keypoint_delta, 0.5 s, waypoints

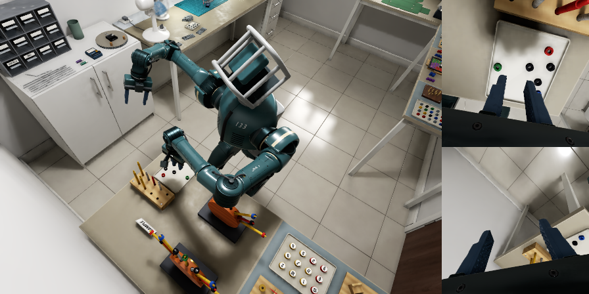R -336 796 809, -27 94 -21, 90 32 28, 67. L -131 925 556, 0 100 0, -81 -1 59, 27. Base. Camera 1036, 5 81 58, 100 -7 0

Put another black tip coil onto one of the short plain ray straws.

R500500500500500500500500500 L472554524502501498502499498 B500500500
